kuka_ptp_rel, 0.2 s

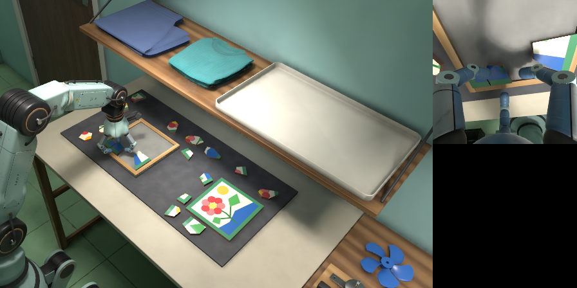R joints -9 8 97 -2 61 140, 480 72 44, 0 0 -100, -64 -77 0, 53, tips 0 -34 135, 30 17 136, -30 17 136. Torso joints 13. Base. Camera -189 -897 1178, 57 44 -69, 66 -74 7

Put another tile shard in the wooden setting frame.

PTP_REL {A1 3.65, A2 -1.08, A3 1.49, A4 1.06, A5 -0.63, A6 -11.30}
GRIP(53.5)
